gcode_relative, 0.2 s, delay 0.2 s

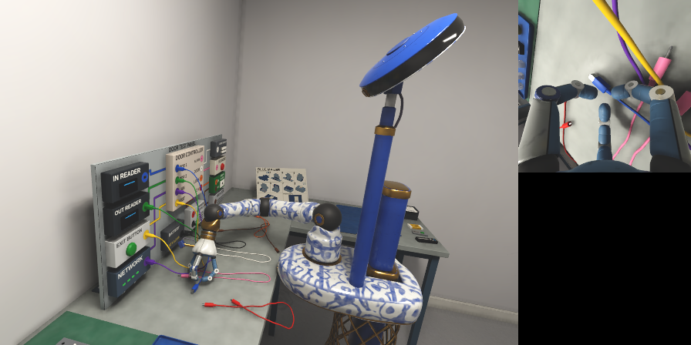R 496 244 26, -1 53 -85, -3 -85 -53, 23, tips 0 -20 133, 17 10 133, -17 10 133. Base. Camera 137 1055 663, 19 -95 -24, -97 -22 8

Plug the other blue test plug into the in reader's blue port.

G91 G1 X0.2 Y0.6 Z-3.2
